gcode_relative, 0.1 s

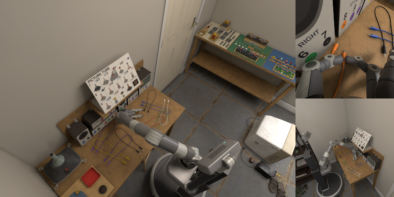R 748 -46 10, 29 -63 -72, -84 -53 11, 4, tips 0 -16 159, 30 126 156, 0 10 161, -30 128 153. Camera 117 593 1460, 33 -49 -81, -77 -63 7

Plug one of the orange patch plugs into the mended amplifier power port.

G91 G1 X0.0 Y0.0 Z0.0 A0.0 B0.0 C0.0 S0.0
